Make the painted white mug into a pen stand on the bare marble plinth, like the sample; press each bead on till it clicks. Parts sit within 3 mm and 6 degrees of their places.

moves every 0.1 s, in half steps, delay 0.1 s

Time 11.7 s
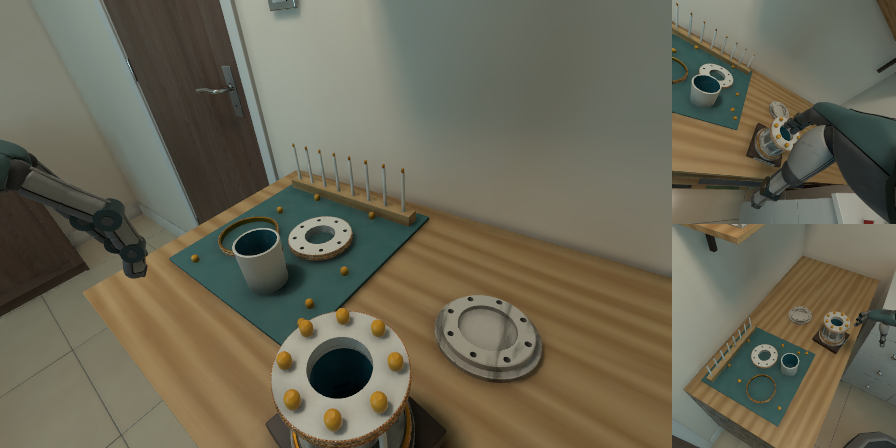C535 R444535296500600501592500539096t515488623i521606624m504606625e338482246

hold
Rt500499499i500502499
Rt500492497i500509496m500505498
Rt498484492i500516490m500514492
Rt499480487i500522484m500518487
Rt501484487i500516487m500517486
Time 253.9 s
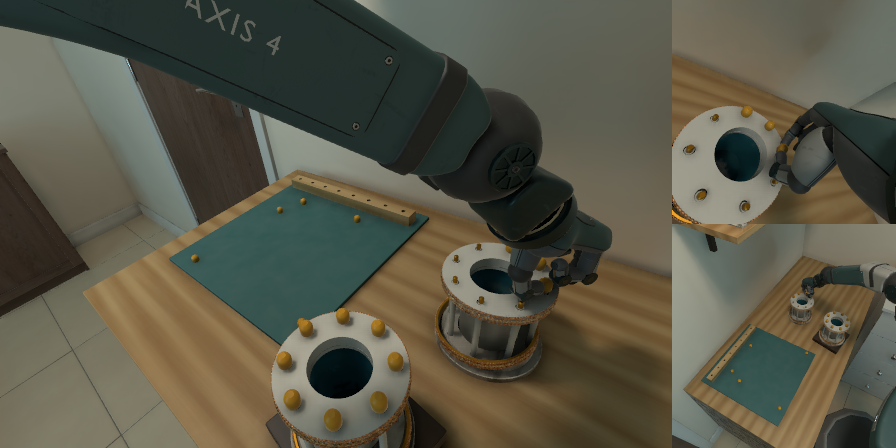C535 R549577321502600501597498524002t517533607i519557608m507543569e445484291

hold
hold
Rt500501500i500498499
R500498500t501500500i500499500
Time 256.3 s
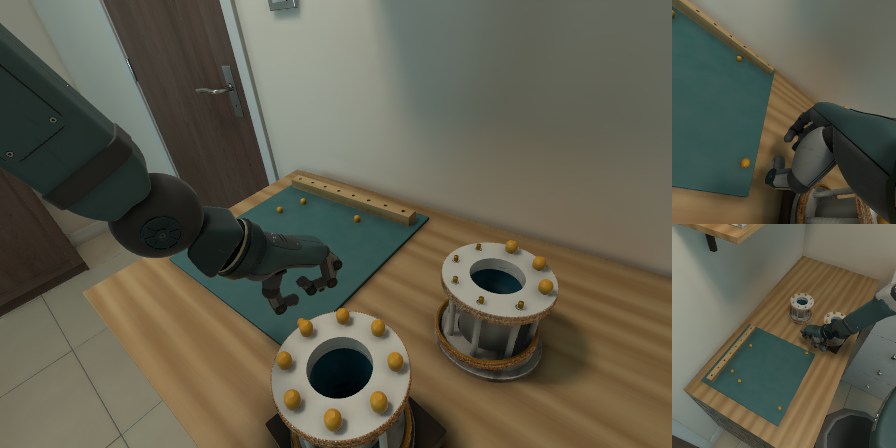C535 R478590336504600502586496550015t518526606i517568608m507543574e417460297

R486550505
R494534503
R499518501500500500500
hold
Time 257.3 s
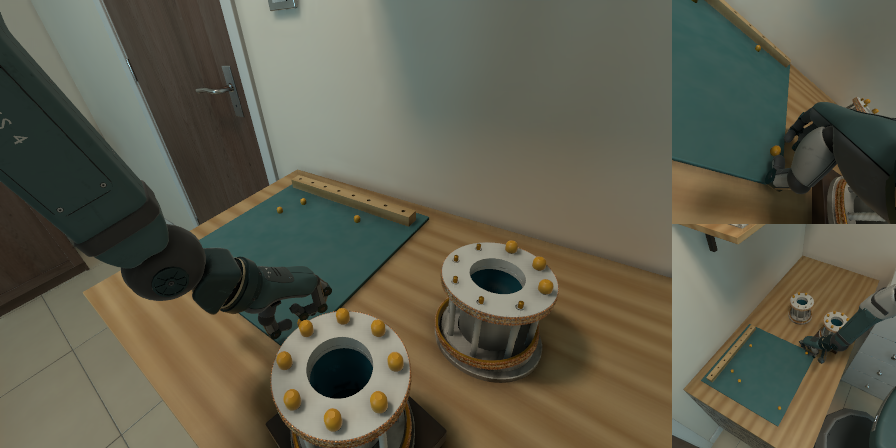C535 R474601338503600502585496552015t518526606i517568608m507543574e424467303

R501520504i501495500
R501514501t500502500i501495500
Ri501495500
R500502500t500502500i500495500
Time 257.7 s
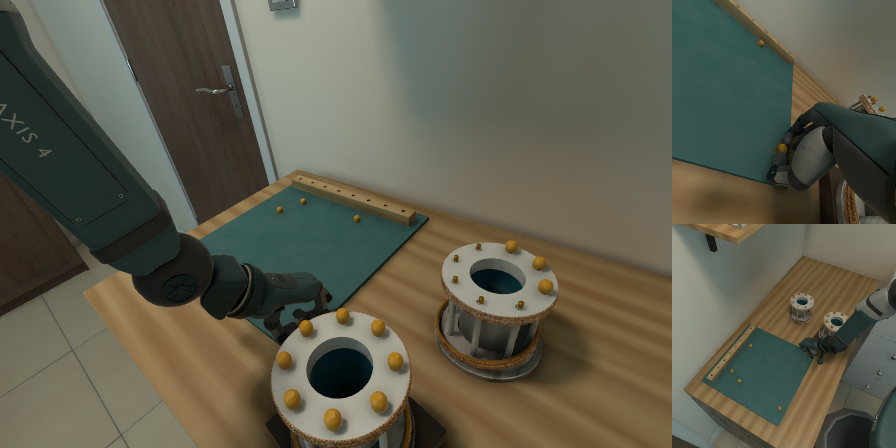C535 R474605338502600502585497552007t518531606i518562608m507543574e427470304

Rt500503500i500495500
Rt500501500i500499500
Rt500501499i500499499m500500499
Rm500500497
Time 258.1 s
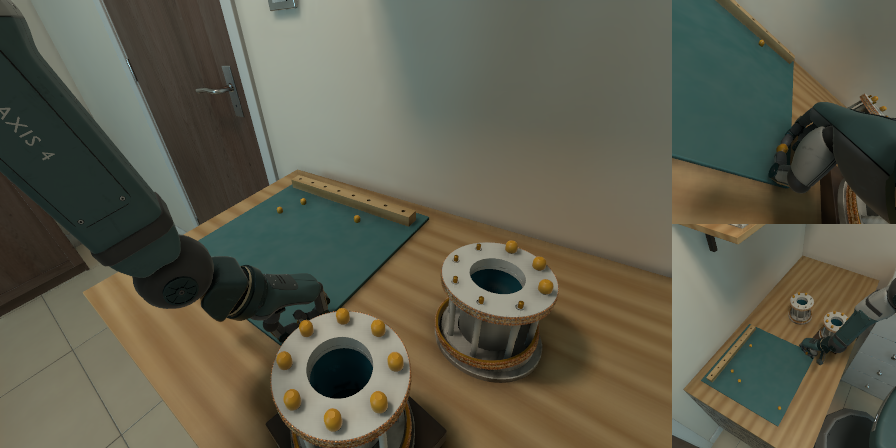C535 R474605338503600502585497552003t517532607i518558608m507543574e427470305

Rt501502499i501497499
R501494501m500500497
R506476500t500502499
R514458500m500501498
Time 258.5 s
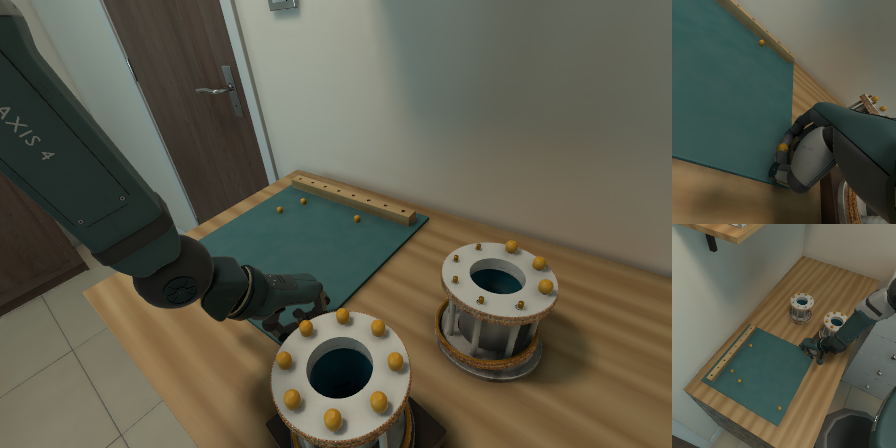C535 R474605338503600502585497552003t518533606i519558608m507543571e427470304

R537444501500504500500
R562438504500506500500
R579440505500508500500
R585444505500508500500
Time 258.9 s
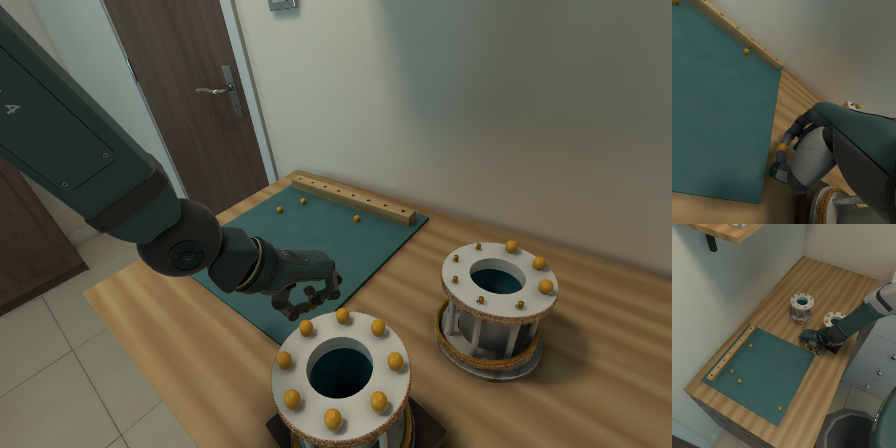C535 R482594339503600502586497550003t518533606i519558608m507544569e422464300

R589450504500508500500
R592454504500508500500
R592454504500508500500
R592452504501508499500
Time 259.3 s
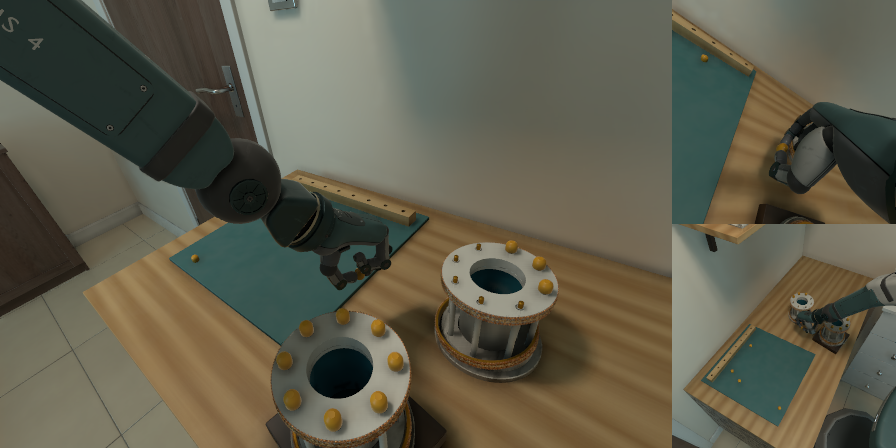C535 R501583340502600501589497545003t518533606i519558608m507544569e424464297

R592454504500506497500
R592456504499506499500
R588460505500506500500
R583468504501506499500
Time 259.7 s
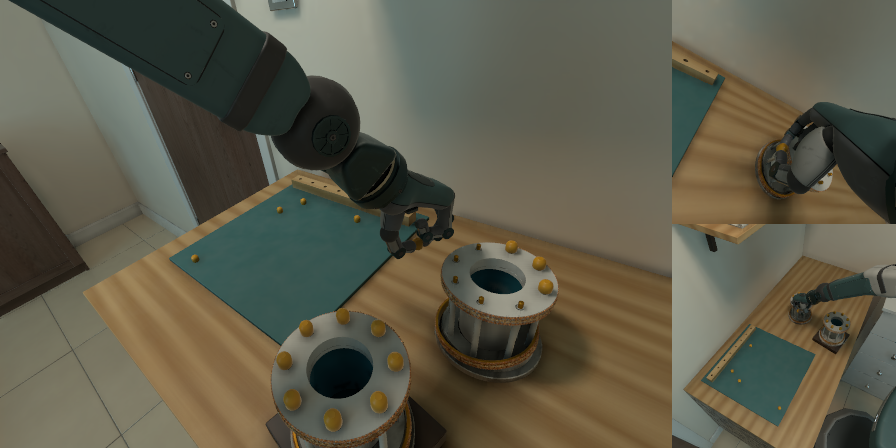C535 R520573341503600501591497540003t518533606i519558608m507544569e430469297

R572482503
R558498503500502497500
R537510501500502500500
R517516500
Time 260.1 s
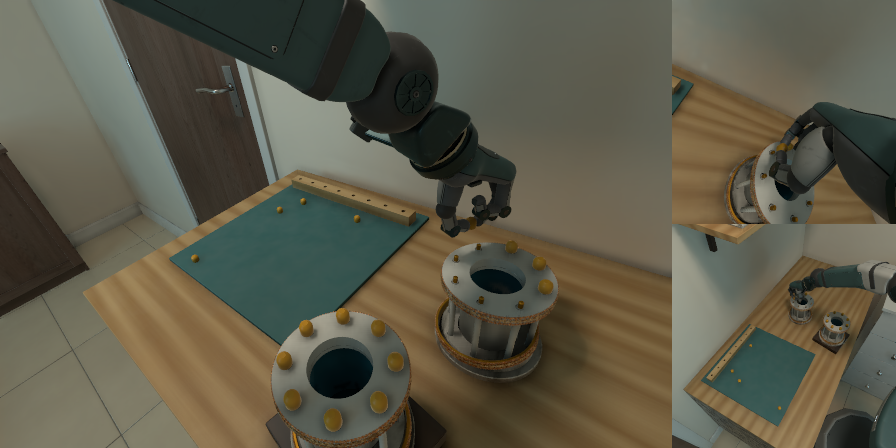C535 R536569341503600501593497538003t518533606i519558608m507544569e437476297

R504514499
R501504499500500497500
R500500500
hold
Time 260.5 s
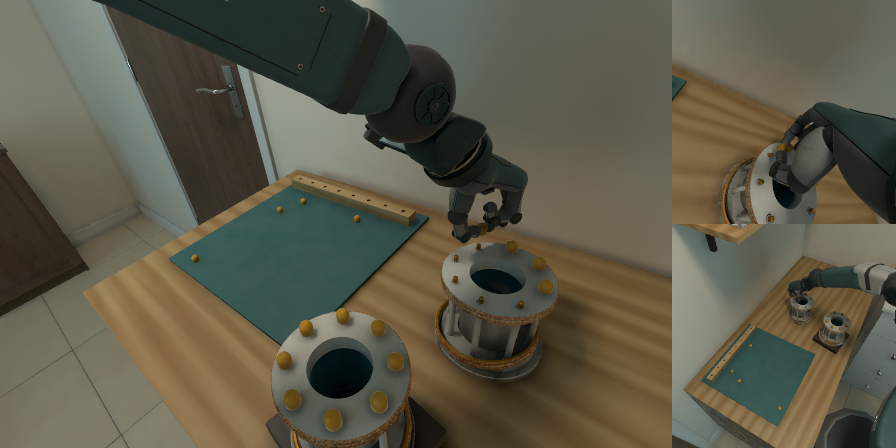C535 R538571341503600501593497537003t518533606i519558608m507544569e439478298

hold
R499512499
R497522500500500503500t500501500i500496498
R497522500
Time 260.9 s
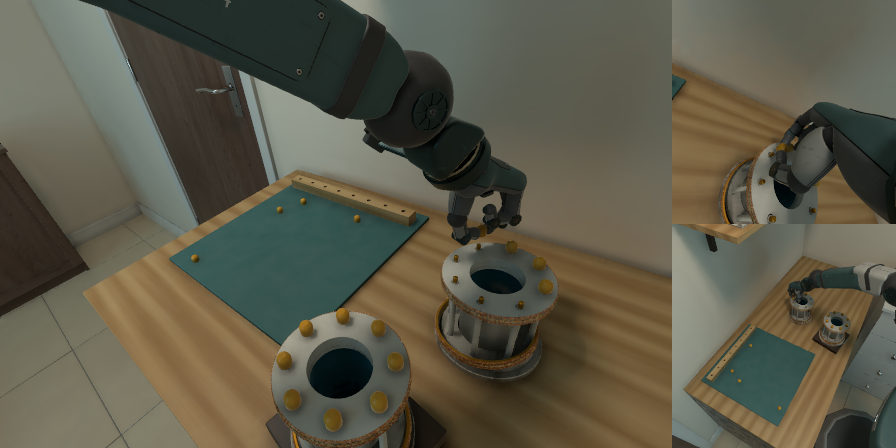C535 R538573341503600501593497537003t518533606i519558608m507544569e439479298

R500514500
R500508500
R500508500
R500510500
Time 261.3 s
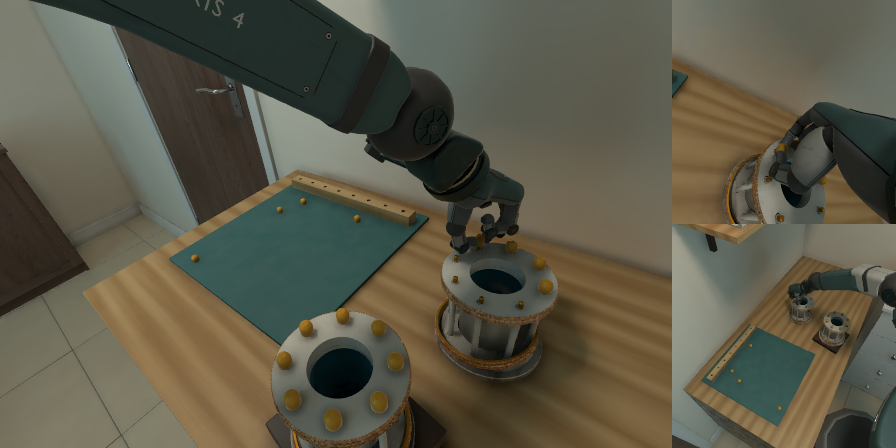C535 R538576341502600501593498537003t518533607i518557608m507544569e440480298

R500510500
R499506499
hold
R500502500
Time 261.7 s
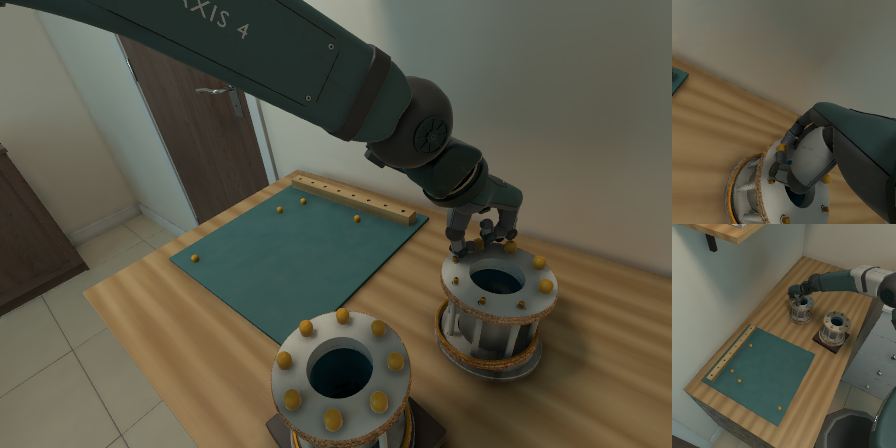C535 R538578341502600501593498537003t518533607i518557608m507544569e441481299

hold
hold
hold
R500500500t500501500i500498499
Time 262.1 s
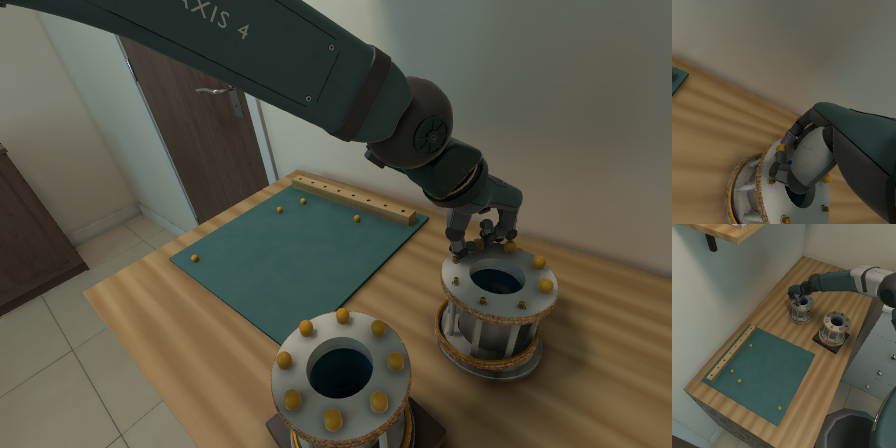C535 R538578341502600501593498537003t518533607i518557608m507544569e441481299

R500498500t501500500i500499500
Rt500498500i500502500
R500494500t500496500i500504500
R499480501t499491501i499510499m500500501
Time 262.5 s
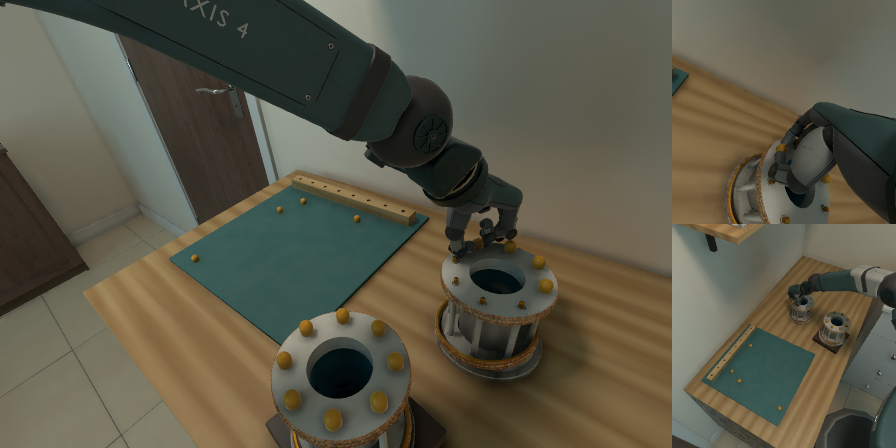C535 R538577341502600501593498537006t518531607i518560608m507544569e440481299

R497466506t499493500m500500503
R487468521504502502500t499498499m500499504
R474480539508504503500i500501500m500499504
R462500556513506505500
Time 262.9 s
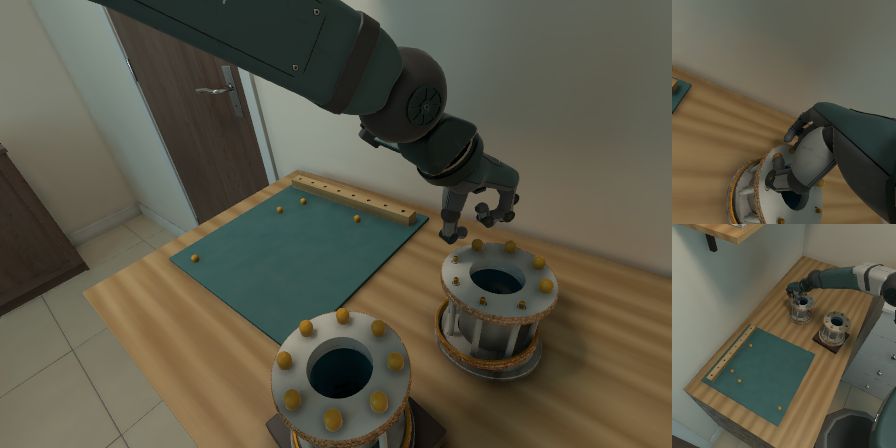C535 R536572344501600503593498536016t517525607i517568608m507543572e438478299

R454514568514506506500
R451526574514506506500
R453530575515506505500
R451530574517506506500
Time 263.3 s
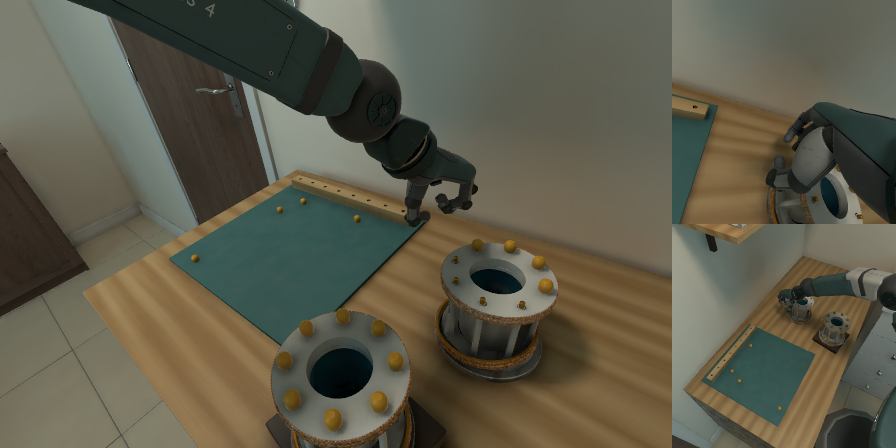C535 R527575359498599513595498532014t517526606i517567608m507543574e435477304

R451530574515506505500
R451532574517506503500
R451534574517504503500
R450532575515504505500
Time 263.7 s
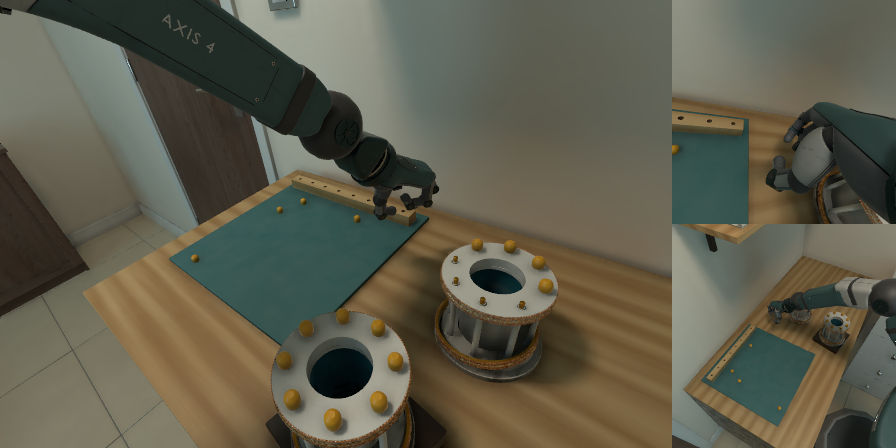C535 R517582375496597525596497527014t517526606i517567608m507543574e434480310

R451530574515504505500
R451532574515502505500
R450534572517502503500
R454536568517502503500
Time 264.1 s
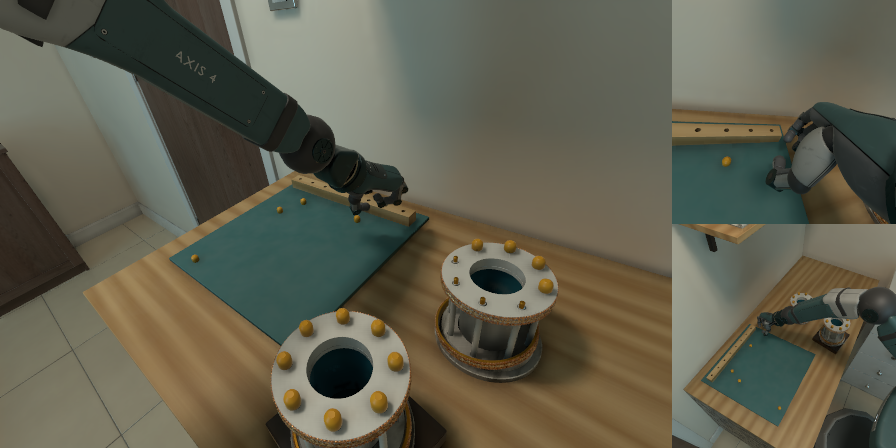C535 R507589392493593536597497525014t517526606i517567608m507543574e432484318

R460538560514500503500
R469540549510500502500
R475540535507500502500
R484534521504500502500
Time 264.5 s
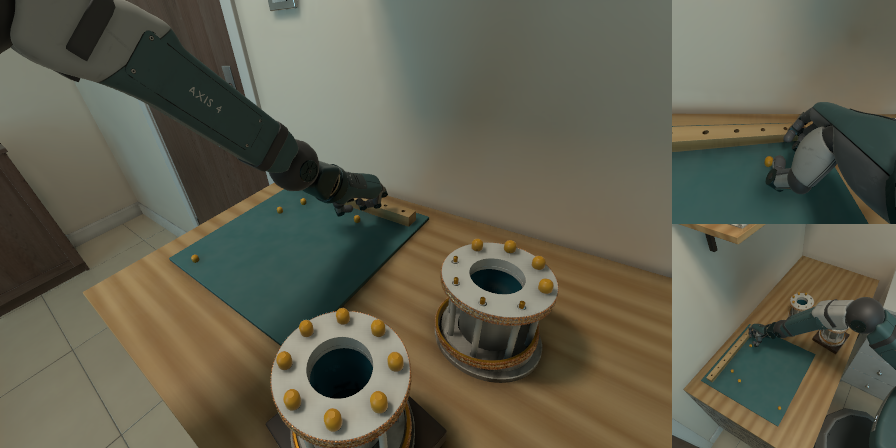C535 R499597404492589545597497524014t517526606i517567608m507543574e431491325

R493526510
R497516503
hold
R500500500
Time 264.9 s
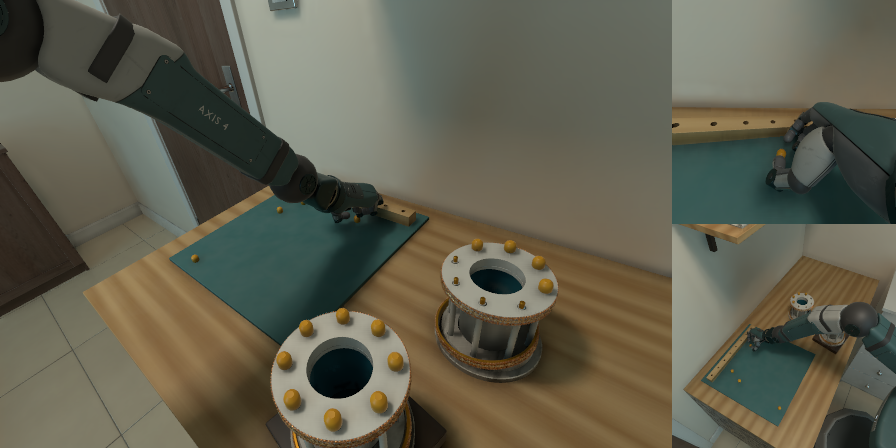C535 R498602406491588546597497524014t517526606i517567608m507543574e431495328

hold
hold
R503510500t501505500i501495500
R504518502
R504520502i500495500
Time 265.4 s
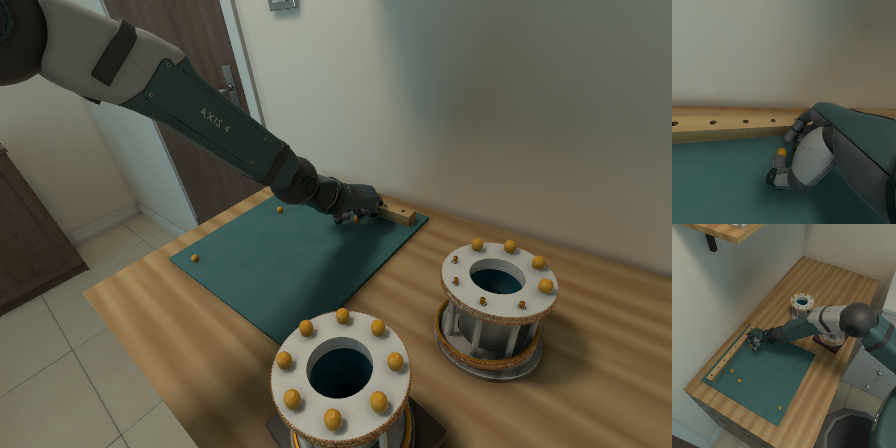C535 R498603406491588546597497524011t517528607i518565608m507543574e431496328

R501514501t500502500i500495500
R499508499t500502500i500495500
Rt500502500i501495500
Rt500503500i501495500
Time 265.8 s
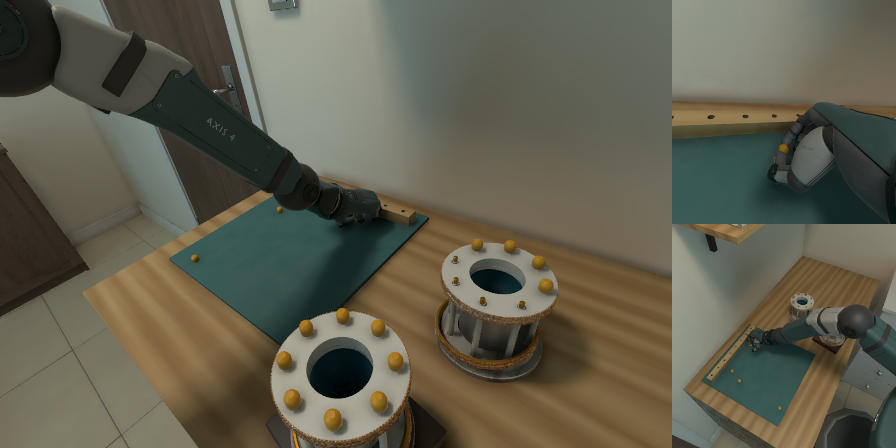C535 R498605406491588546597497524004t518532606i518559608m507543574e432498329

Rt499500499i500499499
Ri500499498m500500498
Rt500500499m500500497
R500500500t500502500i500497499m500500497
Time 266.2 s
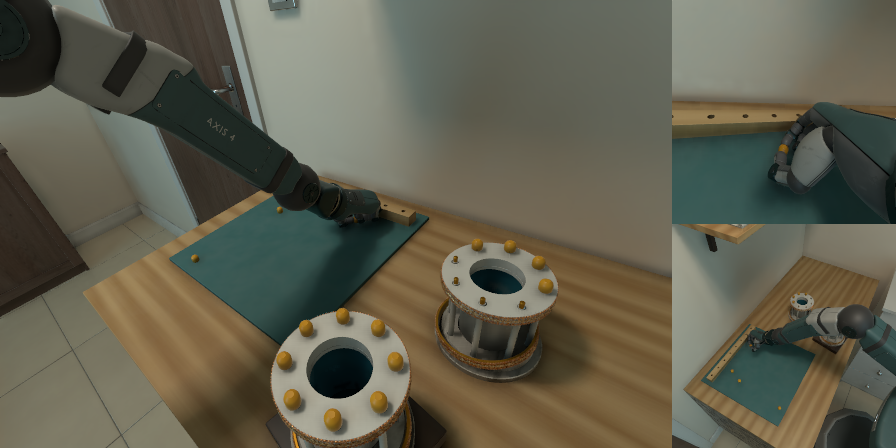C535 R498606406491588546597497524004t518532606i518558607m507543573e432498329

R501494499m500500497
R504476493501502499500
R509456480501504499500
R521444455500508500500
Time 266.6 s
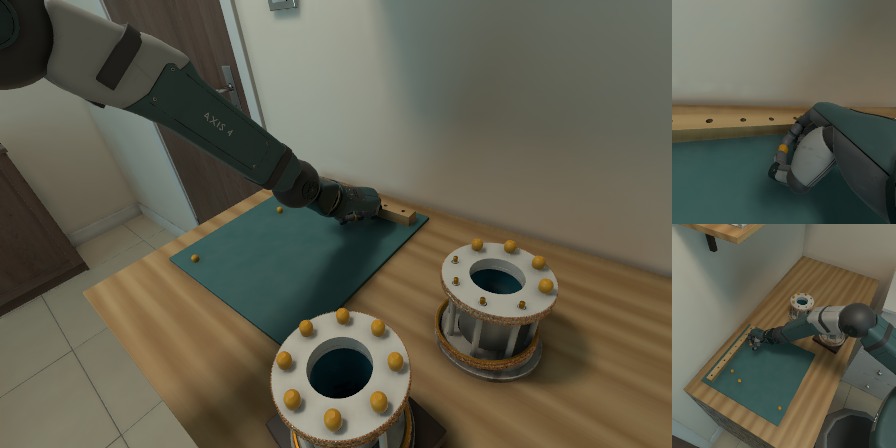C535 R499602405492588547597496523003t518533607i518558608m507543569e432497328

R533442430499512501500
R540450415500514500500
R543458406500516500500
R545462405500518500500
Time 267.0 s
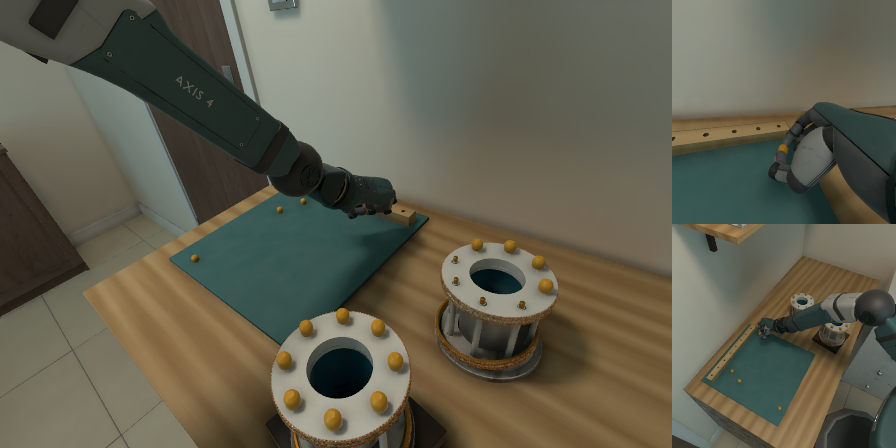C535 R506591390496588547599496515003t518533607i518558608m507543569e432486320

R546464404500518500500
R546466404499518501500
R548466402499518501500
R548466402500518500500
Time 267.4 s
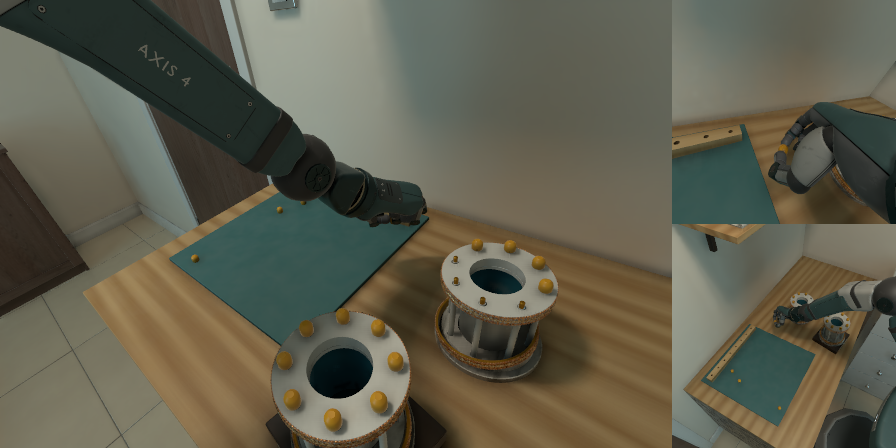C535 R515583369502588547600497501003t518533607i518558608m507543569e432478309

R546466401500518500500
R546466401499518499500
R546466401499518499500
R546466401499518501500
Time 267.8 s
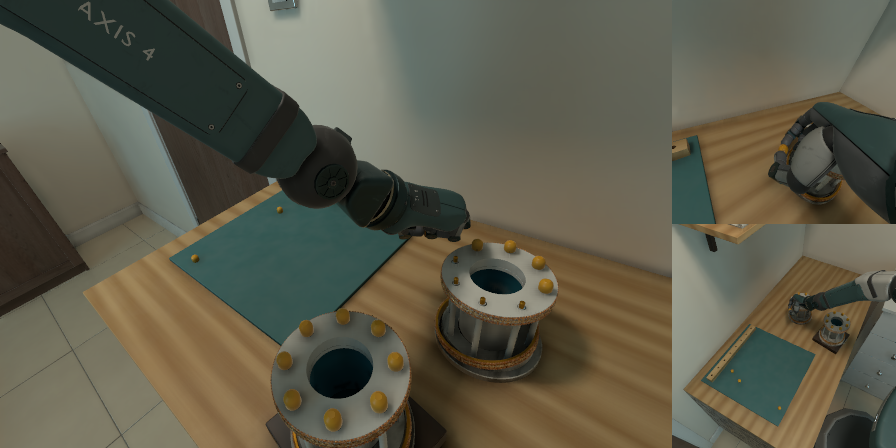C535 R525576348509588547599496488003t518533607i518558608m507543569e432472299

R548466402499518501500
R546470404500518500500
R543476406500518500500
R538490418500514500500
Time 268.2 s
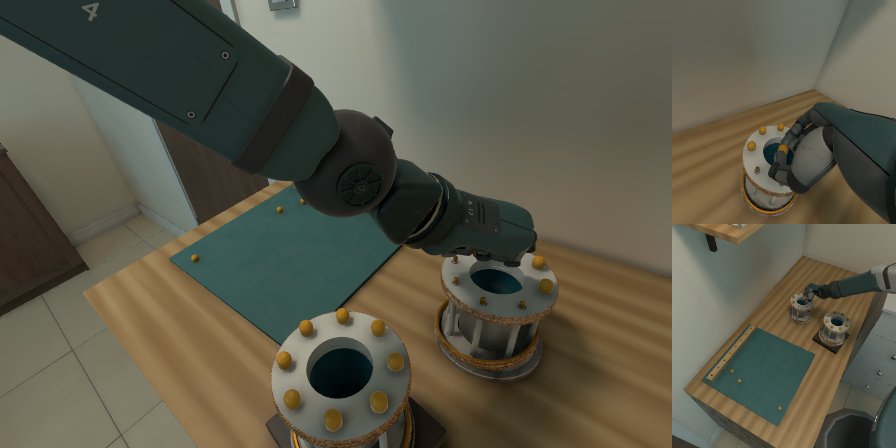C535 R534569328515588545597497474003t518533607i518558608m507543569e432469290

R531504434499512499500
R520516457
R509520478500504500500
R503514492
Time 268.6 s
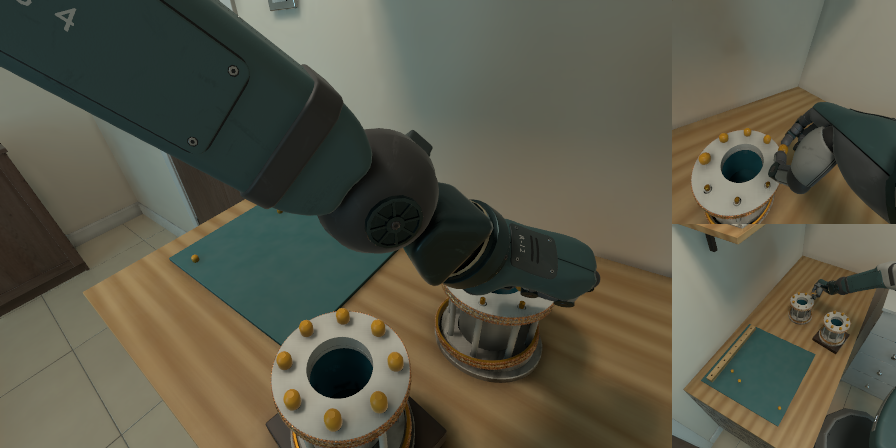C535 R540570316518588543594496467003t518533607i518558608m507543569e435470286

R502506496
hold
hold
hold
R503510506
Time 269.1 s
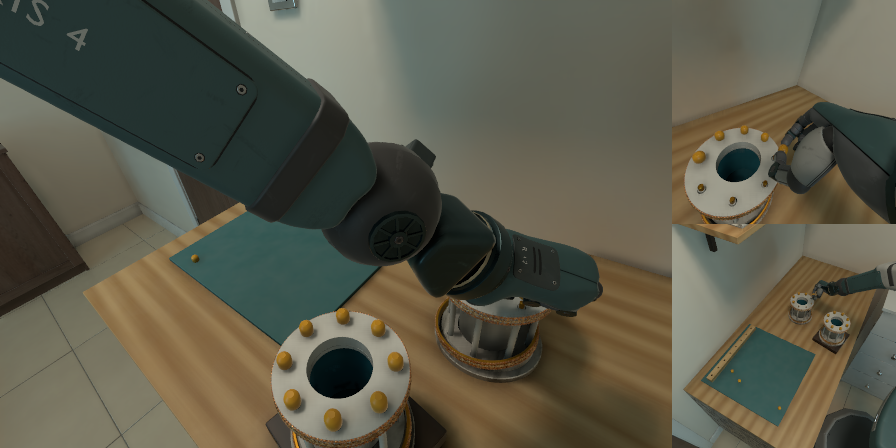C535 R540571315519588543594497467003t518533607i518558608m507543569e436471285

R507520510
R507520510
R504514507
R500510503500500500500
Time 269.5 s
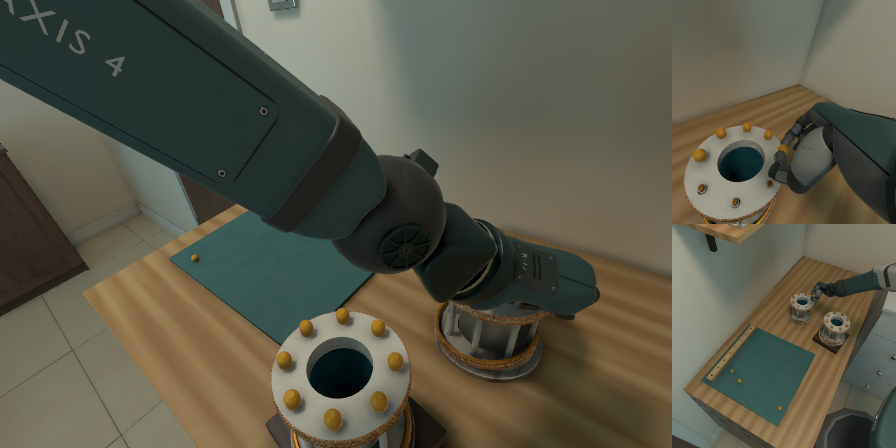C535 R541575317518588544594497467003t518533607i518558608m507543569e438473286

R500508500
R500510500
R500510500
hold
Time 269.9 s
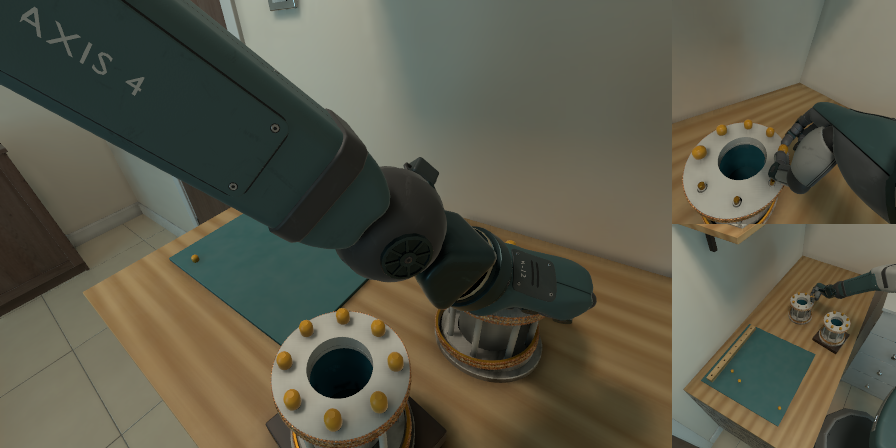C535 R541577317518588544594497467003t518533607i518558608m507543569e439475287

R500504500
hold
hold
hold
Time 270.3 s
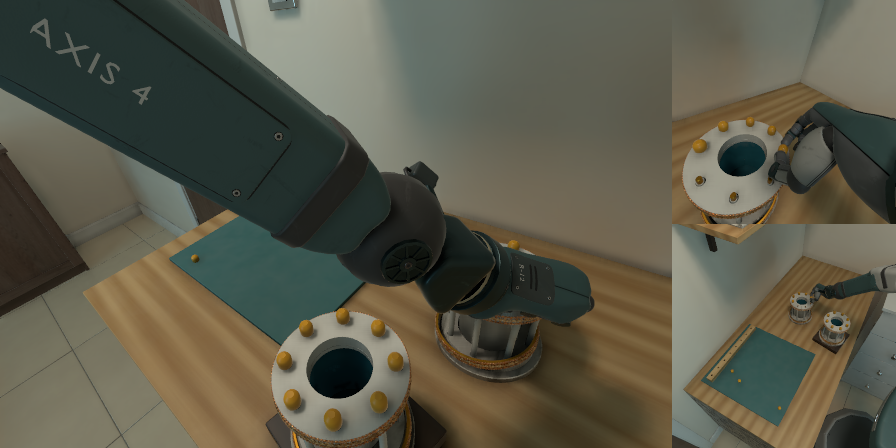C535 R541578317518588544594497467003t518533607i518558608m507543569e439475287

R500500500i500498499
R500498500i500499500
Rt500498500i500502500
R500494500t500496501i500504500
R499478501499498501500t500493501i499508499m500500501
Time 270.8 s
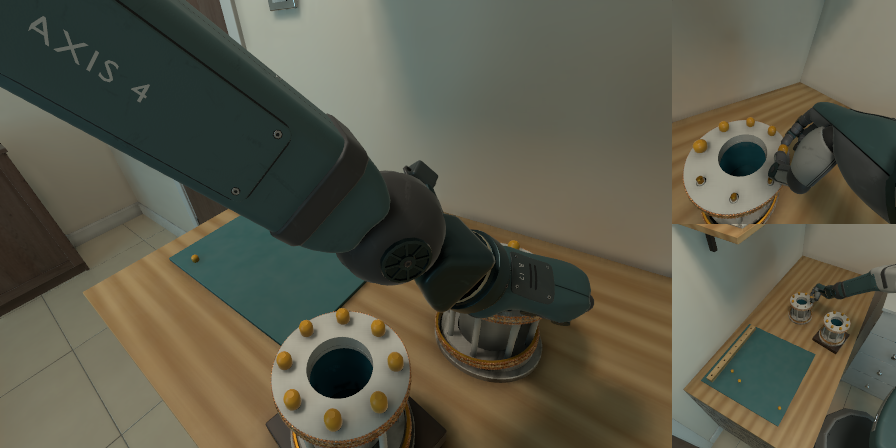C535 R541577317518588544594497467006t518531607i518560608m507543569e439475287

R494464508t499493500i499508500m500500503
R481464529497492500500t499497499i499505500m500500504
R465476553494484500500
R453492570492478500500t500501500m499500502
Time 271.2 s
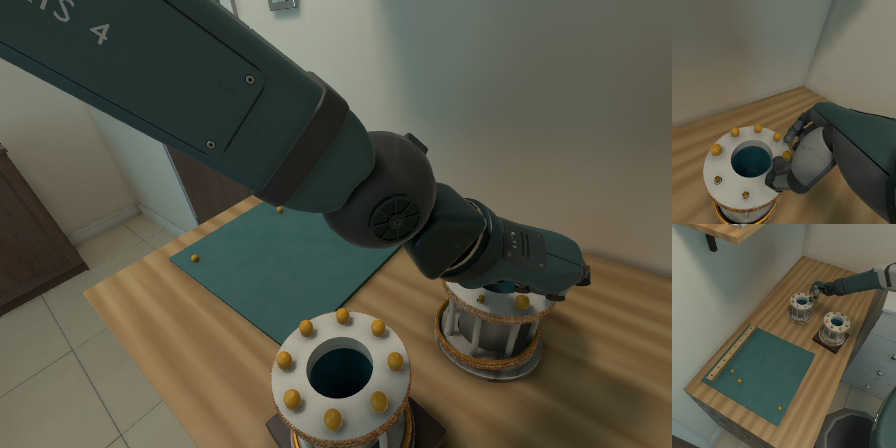C535 R538571321516589543596497472015t517525607i517567608m507543572e436471287

R446506582489474500500t500501500
R443512588489472500500
R441518589489472500500
R441520589490470498500
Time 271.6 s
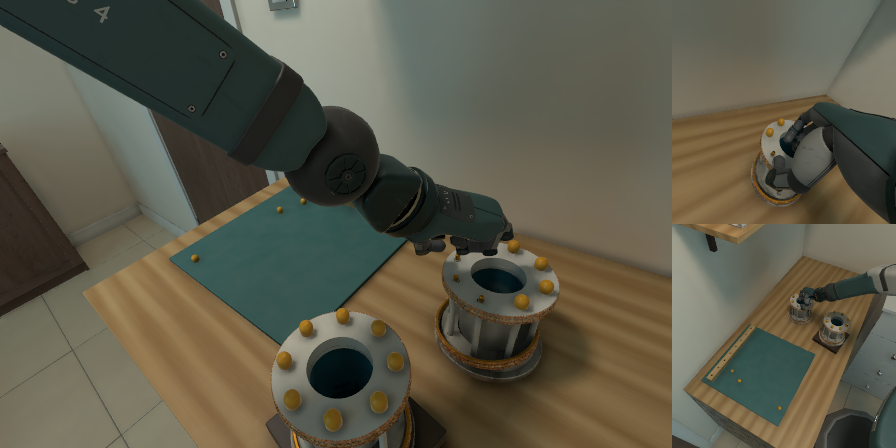C535 R527572338508592538599495491014t517526607i517567608m506543574e432469293

R443520588489470497500
R443520588490470496500
R441520589492470497500
R441518589492470497500
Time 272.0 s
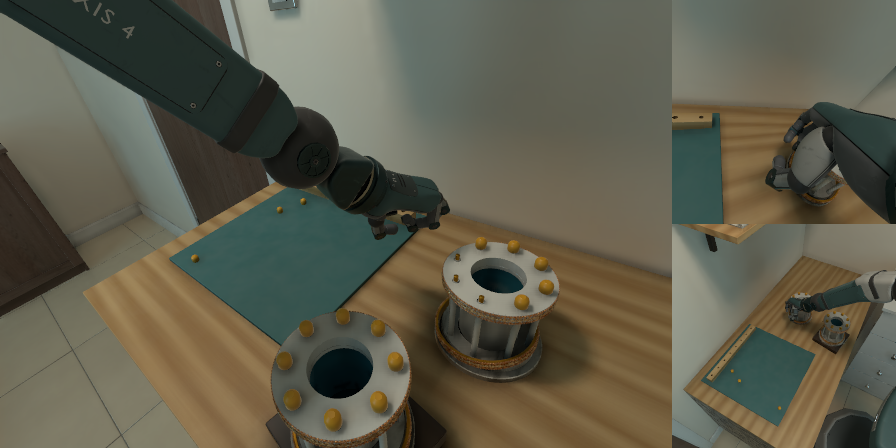C535 R515577356503595532599493514014t517526607i517567608m506543574e429470301

R441518589490470496500
R441520589492470494500
R441520589492470494500
R443518588492470494500
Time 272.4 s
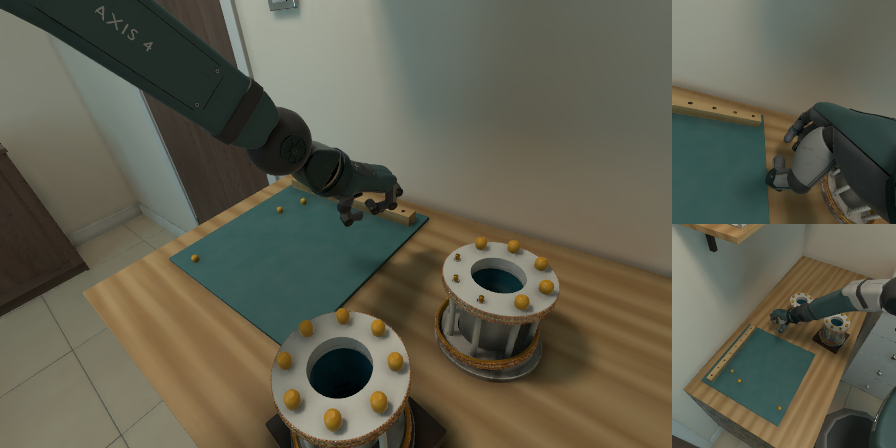C535 R501582377500597524592491539014t517526607i517567608m506543574e426473311

R440520588492470494500
R441518589493470493500
R440520588493472493500
R440518588495472491500
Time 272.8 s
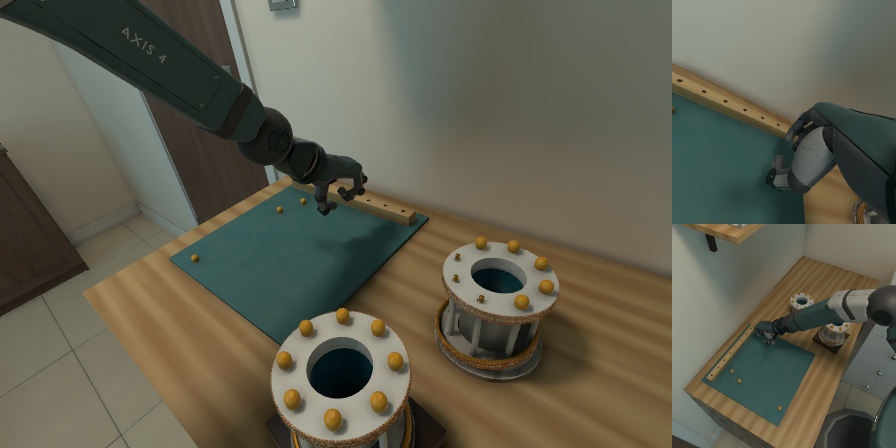C535 R491585393500598518582490556014t517526607i517567608m506543574e424476318

R440518588495472491500
R440520588495472491500
R441522586496472490500
R444524583496474490500
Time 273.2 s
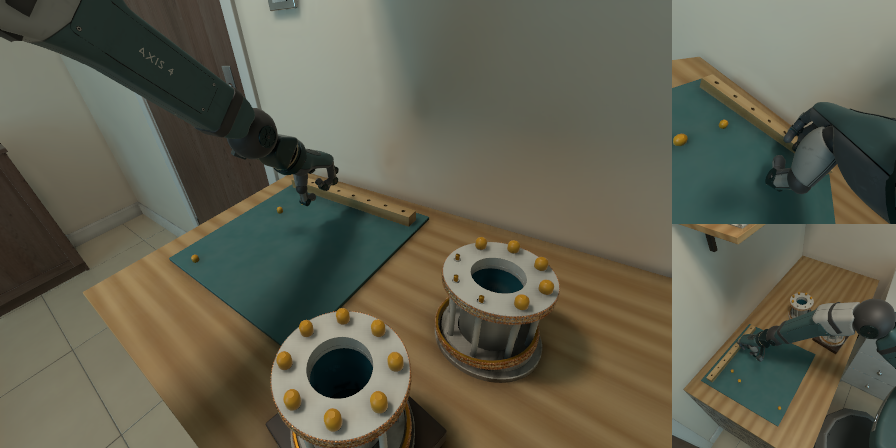C535 R479590412503599514567488573014t517526607i517567608m506543574e420482328

R447528578497476491500
R456534564499482493500
R466536546499486496500
R479532528500492497500
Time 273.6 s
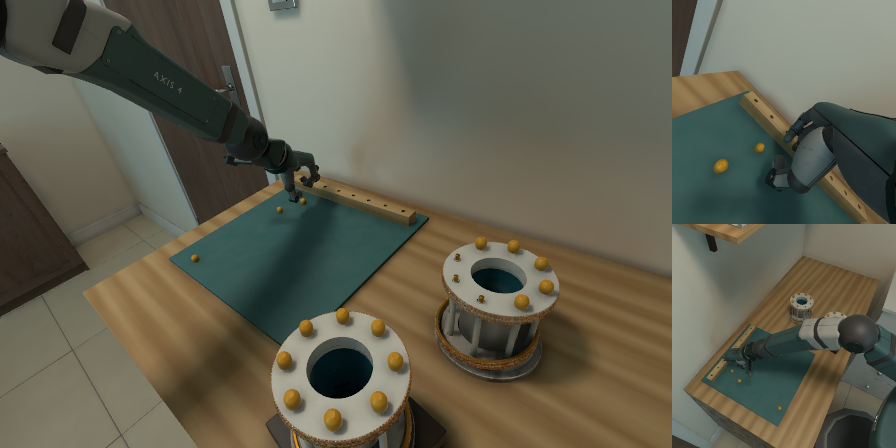C535 R470596427507599512554487583014t517526607i517567608m506543574e417491336

R488526514
R496516504
R499506501500500500500
hold
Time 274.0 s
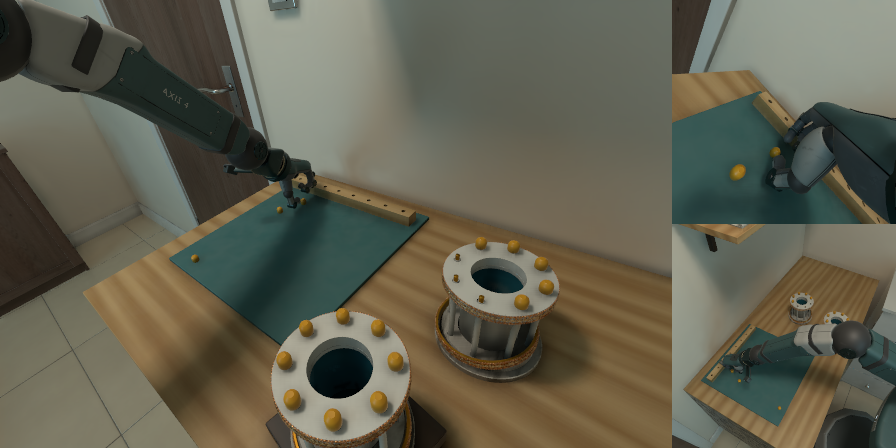C535 R468601430507599512552486584014t517526607i517567608m506543574e417496340

hold
R501508501t501505500i501495500
R501518504
R500520503t500504500i500495500
R500516500i501495500
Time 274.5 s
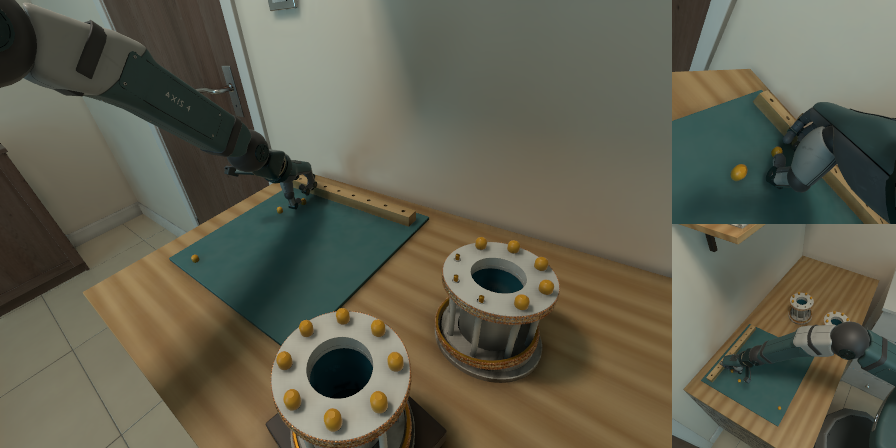C535 R468604430507599512552486585008t518530607i518563608m506543574e417499341

Rt500502500i501494500
Rt500502500i501494500
Rt500503500i500494500
Rt500499499i500499499
